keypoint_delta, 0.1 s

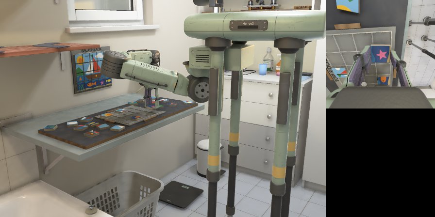R -62 418 1623, 0 100 1, 75 0 -66, 46. Base. Camera 490, 0 26 96, 100 2 0

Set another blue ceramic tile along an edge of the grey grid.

R489508479503499492495499506 B500500500
